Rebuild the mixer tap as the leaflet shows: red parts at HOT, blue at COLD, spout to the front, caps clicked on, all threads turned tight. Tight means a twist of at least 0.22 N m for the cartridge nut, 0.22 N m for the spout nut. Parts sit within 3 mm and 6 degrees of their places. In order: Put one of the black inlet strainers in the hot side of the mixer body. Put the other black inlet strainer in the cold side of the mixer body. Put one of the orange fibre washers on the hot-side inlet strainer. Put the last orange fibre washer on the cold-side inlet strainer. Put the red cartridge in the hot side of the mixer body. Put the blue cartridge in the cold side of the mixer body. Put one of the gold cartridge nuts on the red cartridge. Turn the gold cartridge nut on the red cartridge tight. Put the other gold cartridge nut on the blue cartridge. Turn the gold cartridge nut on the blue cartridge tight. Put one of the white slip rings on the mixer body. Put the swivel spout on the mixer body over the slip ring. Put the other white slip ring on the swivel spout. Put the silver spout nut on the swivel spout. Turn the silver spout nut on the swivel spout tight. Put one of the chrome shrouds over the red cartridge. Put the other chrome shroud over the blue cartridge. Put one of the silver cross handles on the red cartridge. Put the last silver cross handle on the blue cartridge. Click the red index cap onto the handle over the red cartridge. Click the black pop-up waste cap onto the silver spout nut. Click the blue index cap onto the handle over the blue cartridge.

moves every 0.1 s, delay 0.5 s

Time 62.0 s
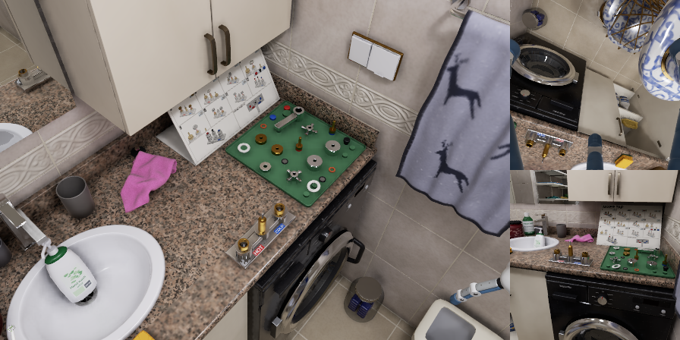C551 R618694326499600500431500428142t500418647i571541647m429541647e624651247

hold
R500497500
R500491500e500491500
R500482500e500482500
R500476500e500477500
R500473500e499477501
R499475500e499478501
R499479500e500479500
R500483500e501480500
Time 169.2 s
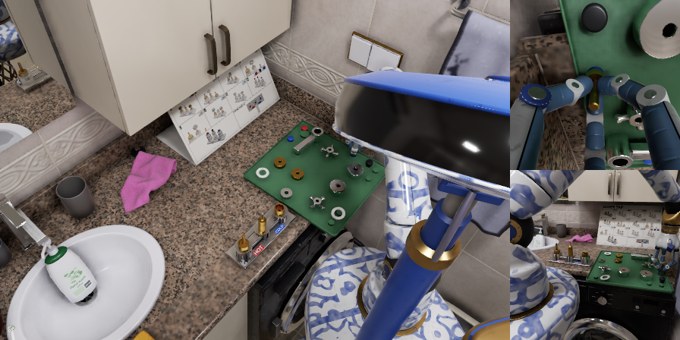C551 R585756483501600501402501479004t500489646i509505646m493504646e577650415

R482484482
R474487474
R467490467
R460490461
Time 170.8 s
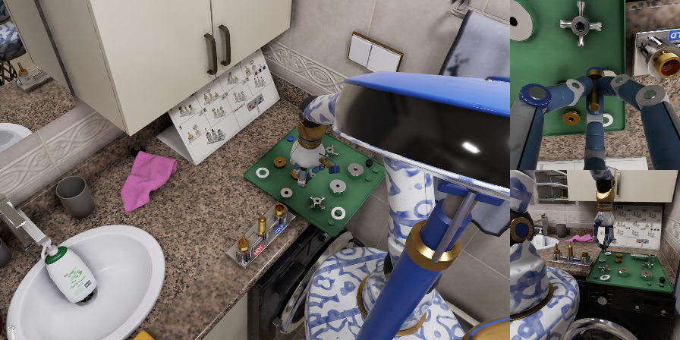C551 R540739439500600501402501478003t500490646i509505646m493504646e565627379

R493498493
Ri486490491
hold
hold
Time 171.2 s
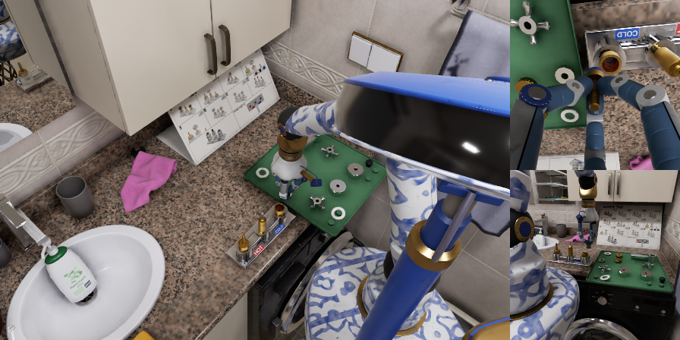C551 R526736426500600501403500477003t500490646i509505646m493504646e565625373

hold
R500503500
R499507500
R499512501
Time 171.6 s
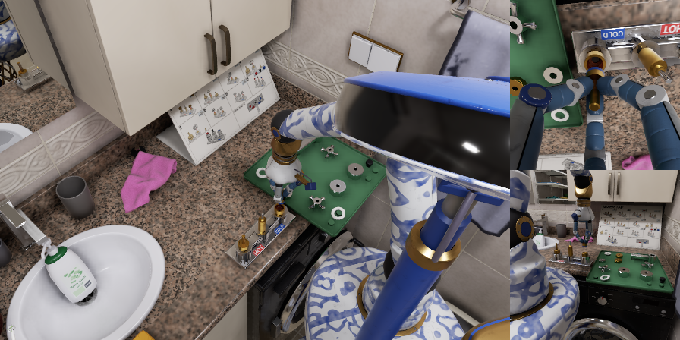C551 R523735422500600501403500477003t500490646i509505646m493504646e564625371

R500515501
R500514500
R501511500
R501507500
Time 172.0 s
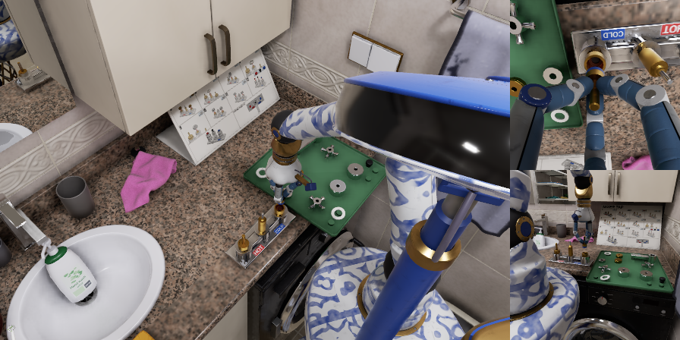C551 R522736422500600500403500477003t500489646i509505646m493504646e564625372

R500504500
R500502500
hold
hold
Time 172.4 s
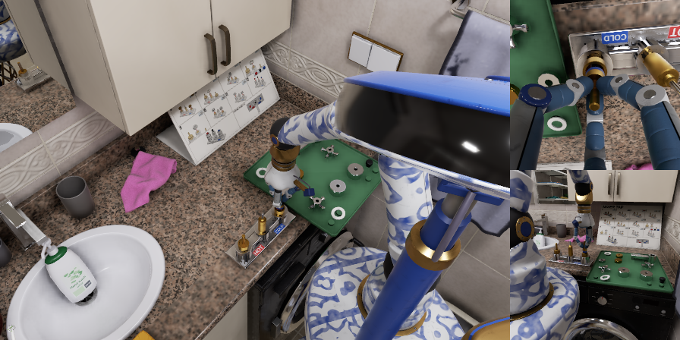C551 R522742423500600500403500477003t500489646i509505646m493504646e561627375

hold
R500502500
R500504500
R500506500
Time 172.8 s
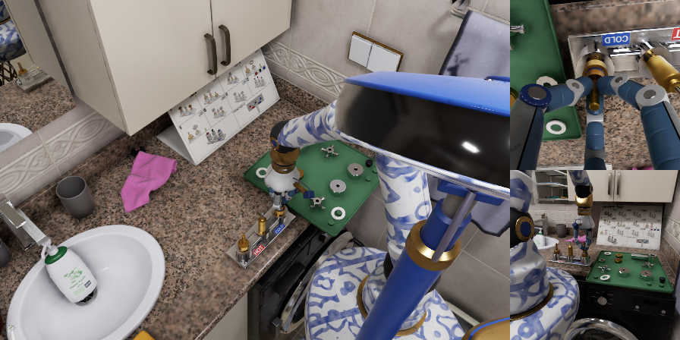C551 R522744423500600500403500477003t500489646i509505646m493504646e560627376

R500506500
R500505500
R500503500t500509495i489493493m511494493
Rt500503499i496498498m504498498
Rt500499500i501500500m499500500
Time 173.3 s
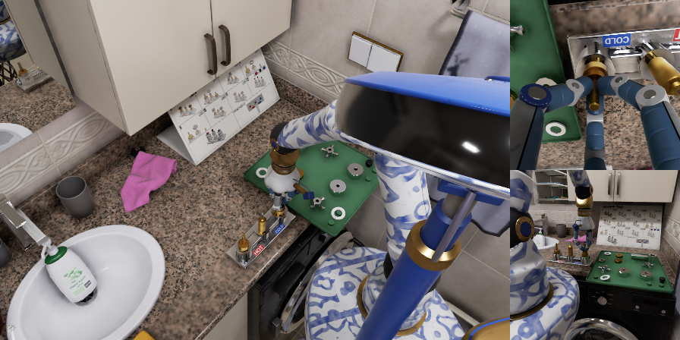C551 R522745423500600500403500477003t500489646i509505646m493504646e560628376

Rt500499500i501501500m499501500
Rt500498500i501501500m499501500
Rt500498500i502501500m498501500
Rt500497500i503501500m497502500
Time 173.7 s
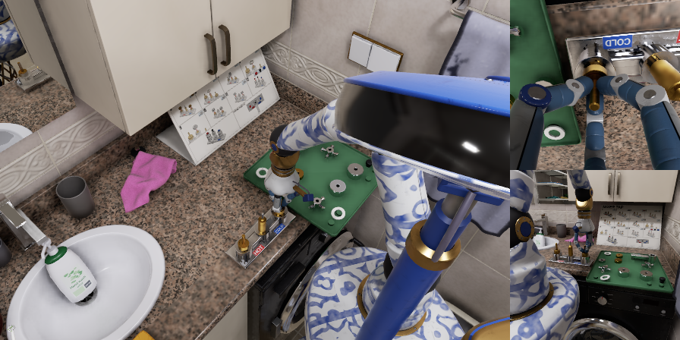C551 R522747423500600500403500477004t500489646i509505646m493504646e559628377

hold
Rt500498500i502501500m496502500
hold
Rt500499500i501501500
R500496500
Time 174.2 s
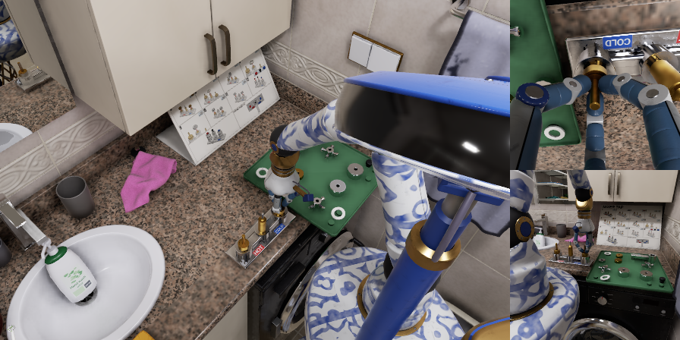C551 R522747423500600500403500477009t500487646i511507646m491505646e559628377

R500491500m499501500
R500483500
R501476501t500497500i503502500m497502500
R503475505500498500500t500491500i508505500m492504500
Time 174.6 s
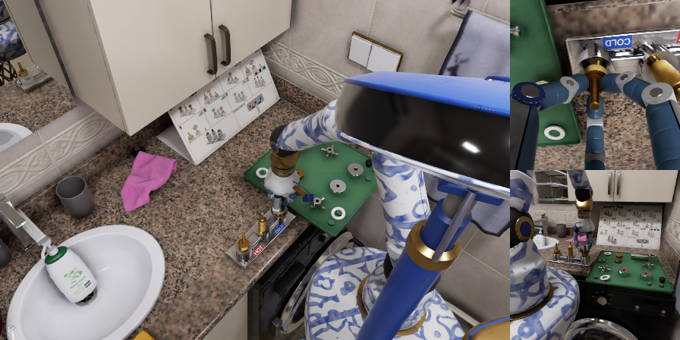C551 R522747423500600500403500477015t500484646i514508646m487507646e559628377

R505478511500494500500t500486500i512507500m488507500
R507486519500489500500t500487500i511506500m489507500
R510495525500484500500
R513505532500481499500
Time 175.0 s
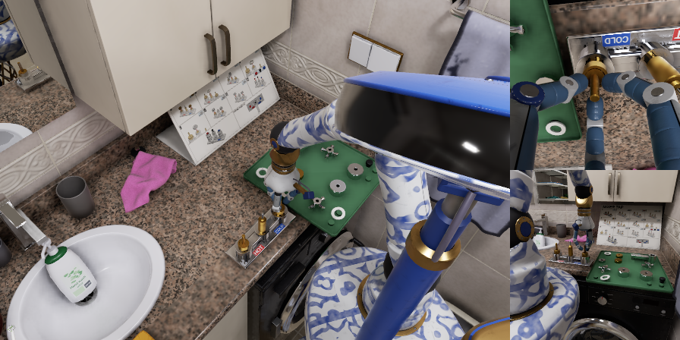C551 R522743423500600500403500477017t500483646i514508646m486508646e561627375

R516512538500480500500e491511525
R517518543500480500500
R518521543501481500500
R516521538501481500500
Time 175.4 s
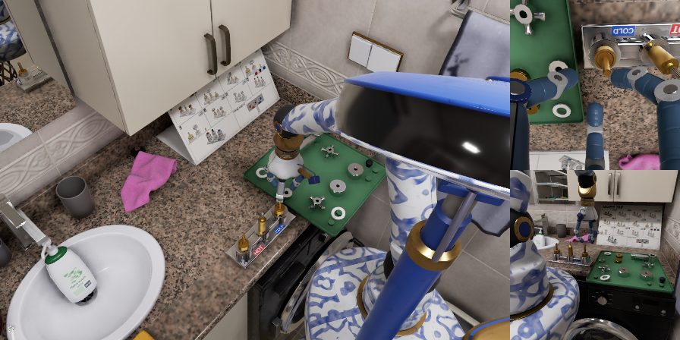C551 R524734427499600501405500468041t500471646i524514646m476514646e565626374

R514518532501480500500
R511515526501480500500
R508511520501482500500
R506507513501486500500
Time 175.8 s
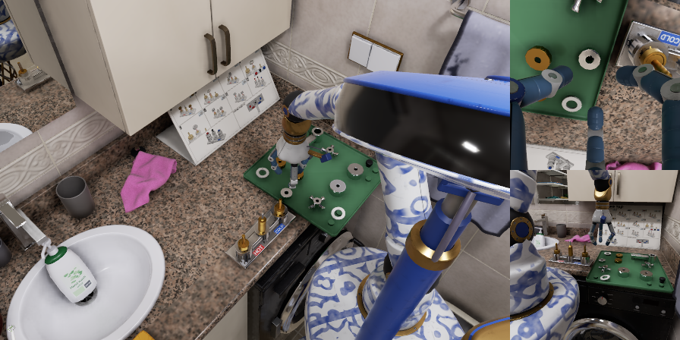C551 R531739443500600500418500442048t500467646i528516646m472517646e562630384

R503504507501490501500
R501502503
R501500501500499500500
hold
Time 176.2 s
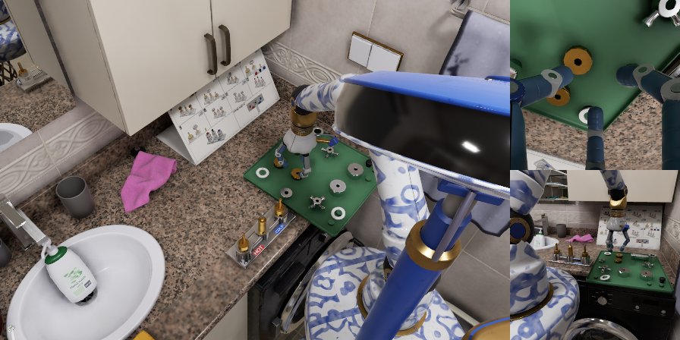C551 R537747457500600500439500421048t500467646i528516646m472517646e562637397

hold
R500503500
R499507500
R500513501
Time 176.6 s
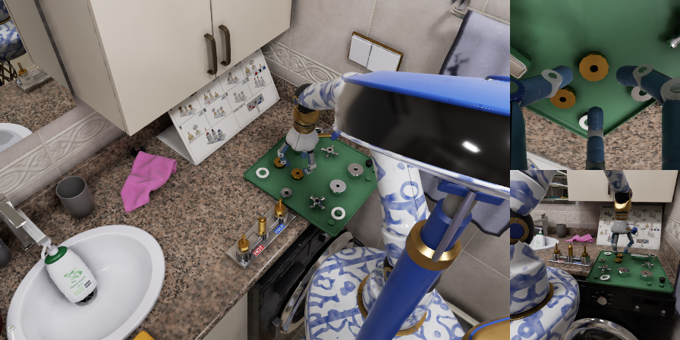C551 R539749461500600500452500412048t500467646i528516646m472517646e563639400

R500517500
R500517500
R500516500
R500514500
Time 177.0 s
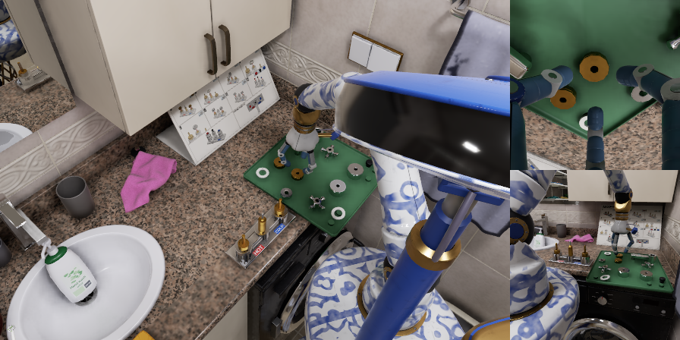C551 R539749461500600500452500412048t500467646i528516646m472517646e563639400

R500510500t500502500i498499500m501499500
R500506499t500504500i496498500m503497500
R500504500t500504500
Rt500504500i496498500m504498500
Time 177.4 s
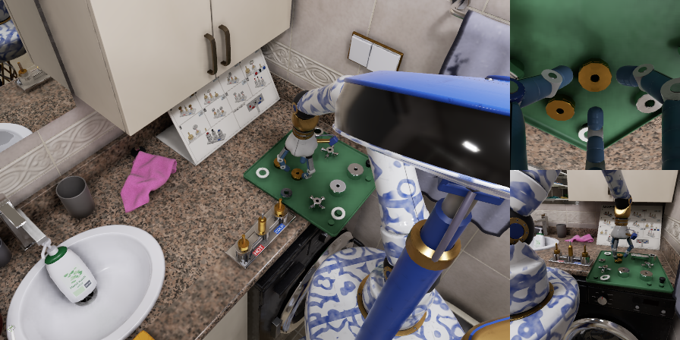C551 R539756461500600500452500412048t500467646i528516646m472517646e562642403

R501500500t500504500i496498500m504498500
Rt500504500m504498500
Rt500504500i496498500m504498500
Rt500501500i499499500m501500500
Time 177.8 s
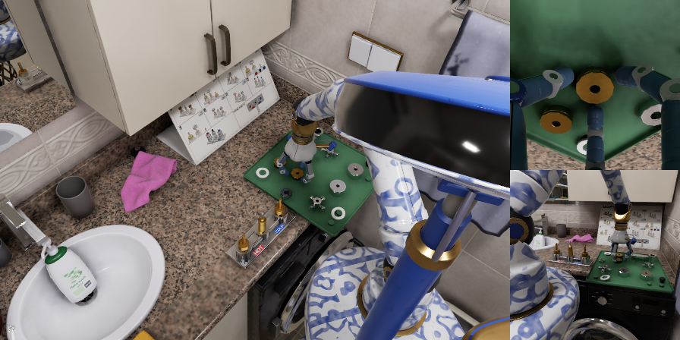C551 R538761461500600500452500412045t500469646i526515646m473516646e561644406

Rt500510496i487492494m513492494
Rt500520490i475485485m525485485
R500498500t500527485i468481477m532481477
R500495500t500526486m531482479
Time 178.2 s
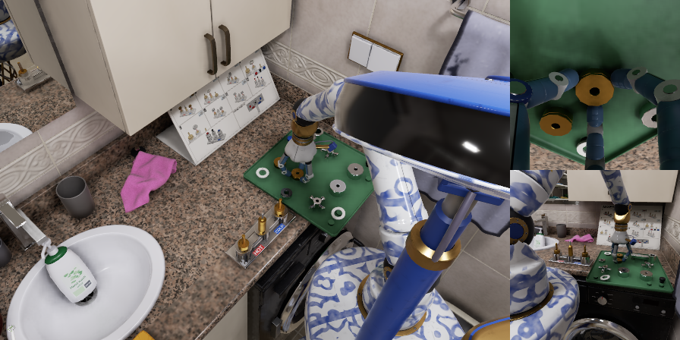C551 R539761462500600500452500412035t500474647i522513647m478513647e561644406

R499489498500499500500t500525487i469482479
R497484495500497500500
R493479489500492500500
R489476482500487500500
R483475472500483500500
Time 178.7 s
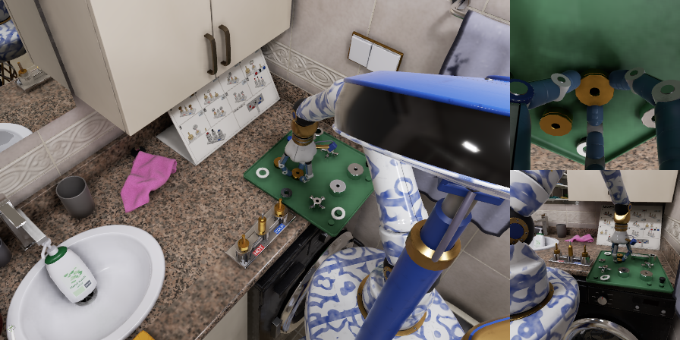C551 R539761461500600500452500412031t500476646i520512646m480512645e561644406

R478474464500481500500
R475473458500480500500
R473472454499480500500
R471471452499480500500
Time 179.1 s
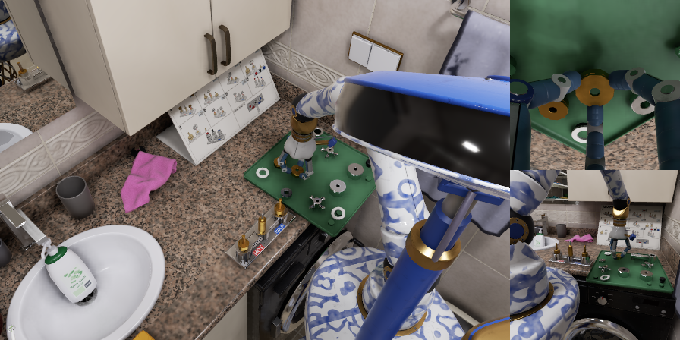C551 R537754459500600500457500410031t500476645i520512645m480512645e563640402

R471473452499480500500
R470477450499480500500
R470483450499481500500
R471490451499480500500
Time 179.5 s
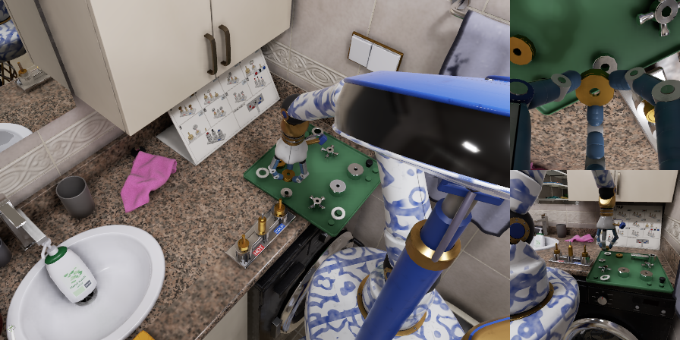C551 R528743445500600501483501401031t500476645i520512645m480512645e564632390

R472496455499480500500
R476502460499480500500e491500491
R480506467499481500500
R484507473499480500500
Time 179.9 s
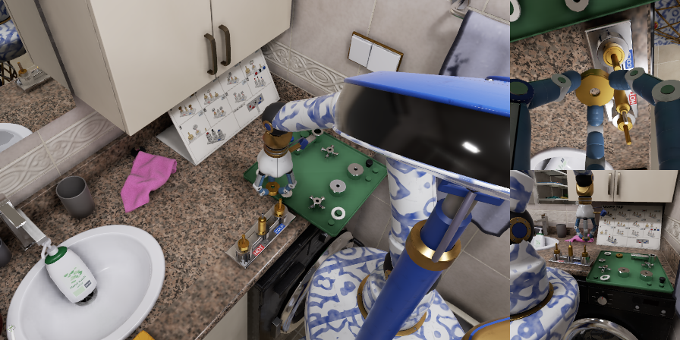C551 R516732424499600501513501401031t500476645i520512645m480512645e566626376

R488507480500481500500
R492505487500486501500
R495502492499491501500
R498501496499495500500
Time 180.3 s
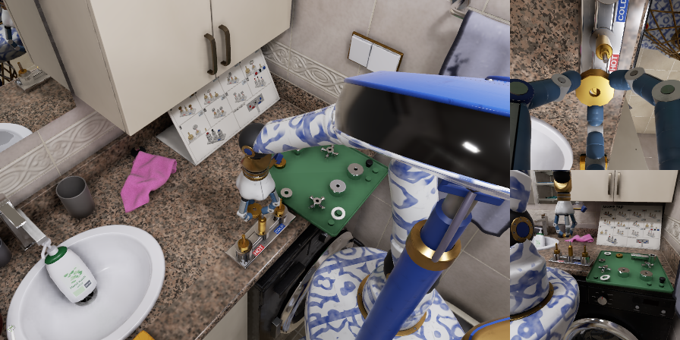C551 R504730404500600501542501409031t500476645i520512645m480512645e564625370

hold
hold
hold
R500504501
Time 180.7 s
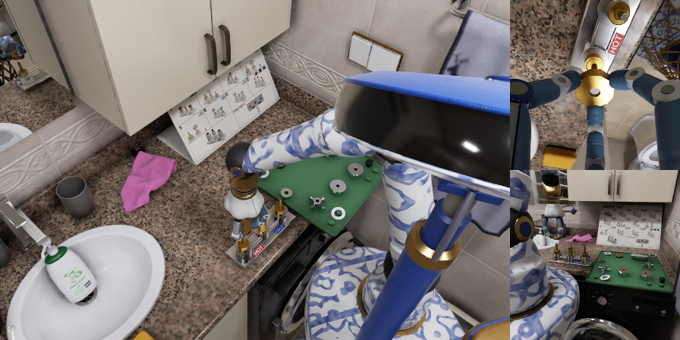C551 R498733395500600501564501423031t500476645i520512645m480512645e561625370

R500509501
R500516500
R501522500
R501524500
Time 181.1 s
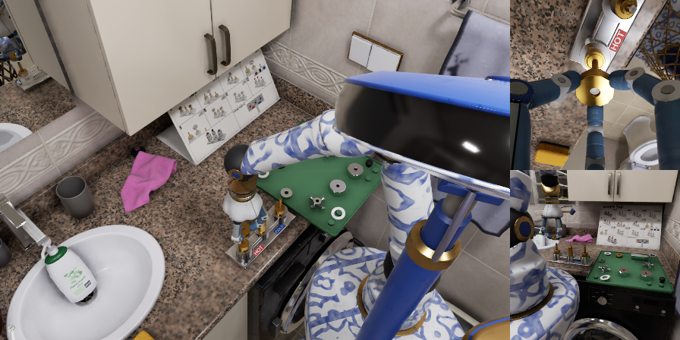C551 R498733394500600500567500426031t500476645i520512645m480512645e561626370

R500521500
R500517500i468483479m530482480
R500513500
R500508500
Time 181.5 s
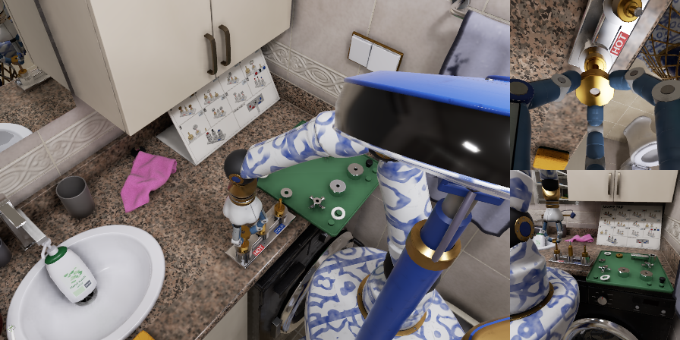C551 R498739394500600500567500426031t500476645i520512645m480512645e559627372

R500505500
hold
hold
R500501500500522500500t500528484i465480474m534480475
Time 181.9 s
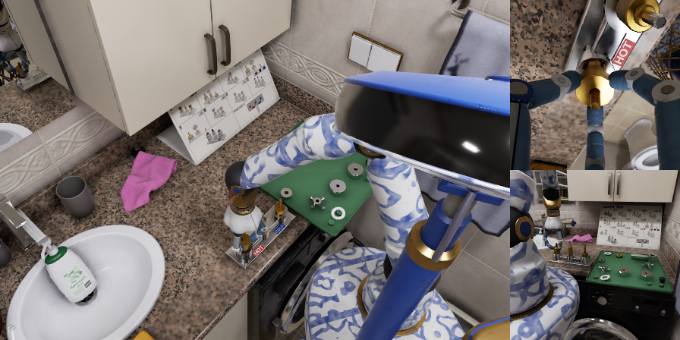C551 R498748394500600500567500426031t500476645i520512645m480512645e554629376

R500501500500543500500t500530482i463478470m537478471
R500501500500551500500t500531481i462478469m537477470
R500501500500552500500
R500501500500553500500
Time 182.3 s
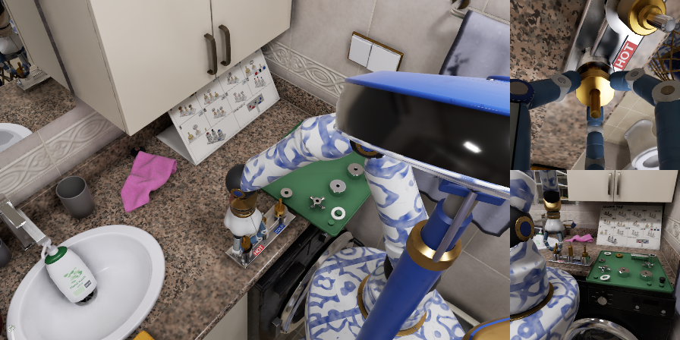C551 R498749394500600500567500426031t500477645i520512645m479512645e553630377

R500501500500553500500
R500501500500552500500e493500488
R500501500500552500500
R500501500500552499500
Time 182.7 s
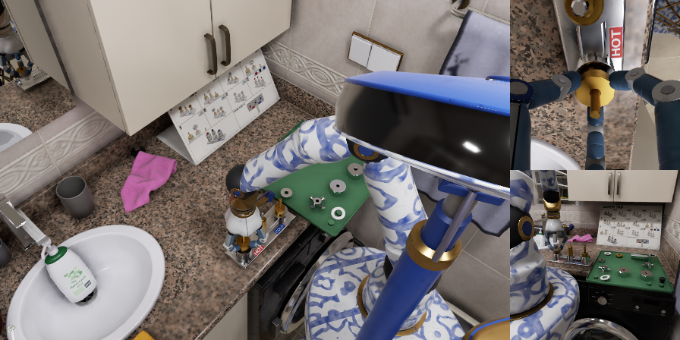C551 R498749394500600500515500401030t500477645i520512645m480512645e552630374

R500501501500553499500
R500501501500553500500
R500501501501552500500
R500501501500552500500
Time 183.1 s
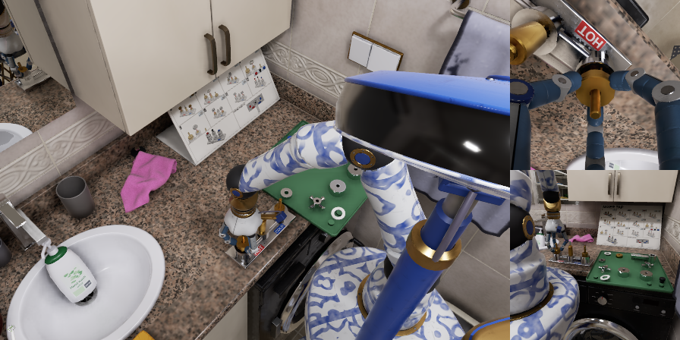C551 R498749394499600500441500419030t500477645i520512645m480512645e550630370

R500501501500553500500
R500501501500553500500
R500501501500553500500
R500501501500552500500e493503487
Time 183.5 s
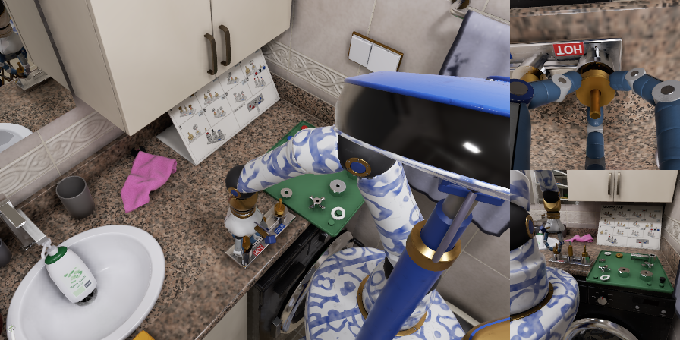C551 R498749394500600500402500483030t500477645i520512645m480512645e548630366

R500501501500553500500
R500501501500552500500
R501501501500552500500
R501501501501553500500
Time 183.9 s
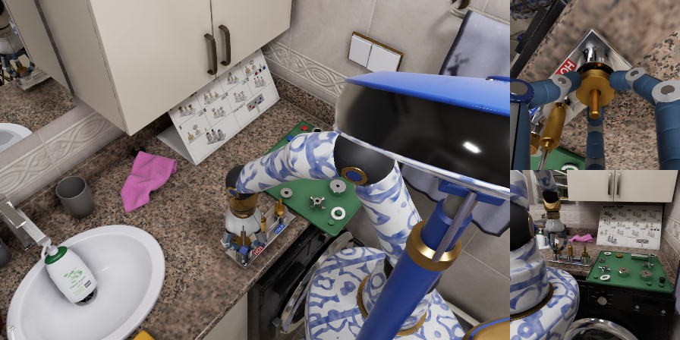C551 R498749394500600500417500556030t500477645i520512645m480512645e546630363

R501501501501552500500
R501501502500552500500
R501501502500553500500
R501501501500552500500e490506485
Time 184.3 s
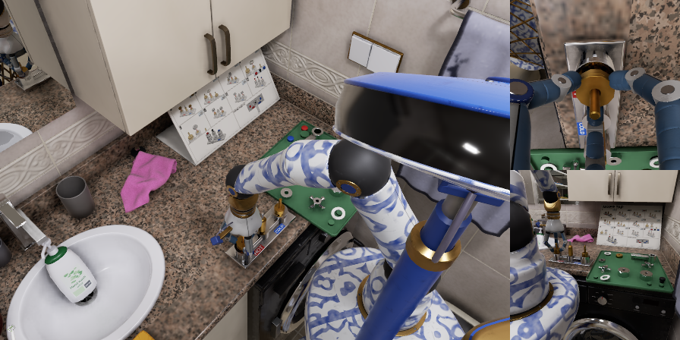C551 R498750394499600500480500598030t500477645i520512645m480512645e544631358

R501501501500553500500
R501501501500552500500
R501501501500553500500t500531482m538479471
R501501501501553500500
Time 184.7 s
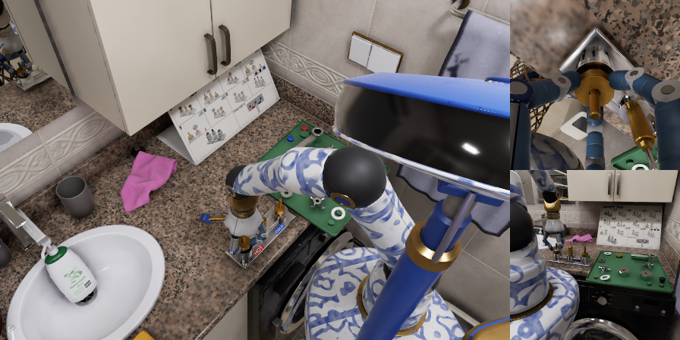C551 R497750394499600500554500584030t500477645i520512645m480512645e542632353

R501501501501549500500t500524488i470483480m531483480
R501499501500531500500t500509497i488493495m512493495
R500498500t500499500i499500500m500499500
R500499500500502500500t500499500i501501500m499500500
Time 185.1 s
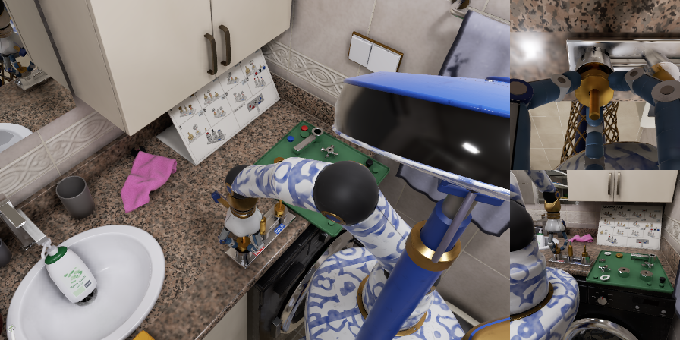C551 R498750394499600500597501522030t500477645i519512645m479511645e538634347

R500499500500497500500t500498499i501501499m499500499
R500499500500478500500t500498499i501501499m499500499
R500500500500457500500i501501500
R500500500499447500500t500499500i501500500m499501500
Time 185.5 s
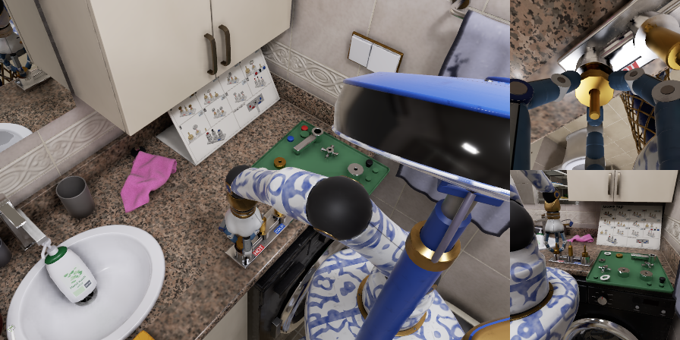C551 R498749394499600500595501468032t500476645i520512646m479512646e535637342

R500499500499445500500e508494514
R500499500500445500500i502501500m499501500
R500500500500445500500
R500500500500445500500t500500501m499501501
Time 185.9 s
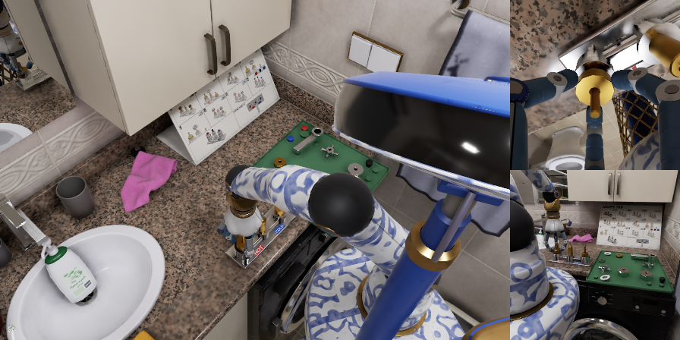C551 R498749394500600500598501480037t500473645i522514645m477513645e536636343

R500499500499446500500t500498501i502501501m498501501
R500499500499446500500t500498501
R500500500500445501500t500498501i502500501m499501501
R501500500500445500500
